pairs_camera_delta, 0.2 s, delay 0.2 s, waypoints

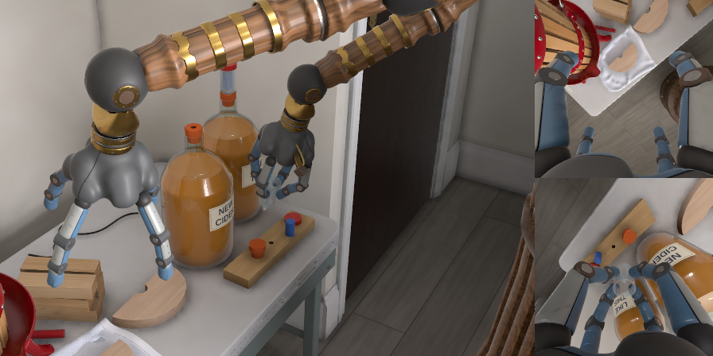R 10 19 1686, -25 74 63, -82 -51 28, 30, tips 0 -24 178, 25 1 178, 0 25 178, -24 0 178. L -243 85 1134, -18 74 64, 50 -49 71, 195, tips 0 110 179, 110 0 179, 0 -110 179, -110 0 179. Camera 1084, 1 -85 -52

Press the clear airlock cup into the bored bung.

R: position x=-10 y=-39 z=-31 rotation rx=+4.1 ry=+2.9 rz=+6.8 grip=-14 thumb thumb_x=+0 thumb_y=+29 thumb_z=-18 index index_x=-41 index_y=-2 index_z=-29 middle middle_x=+0 middle_y=-42 middle_z=-29 ring ring_x=+41 ring_y=+0 ring_z=-30 | L: position x=+1 y=-1 z=+0
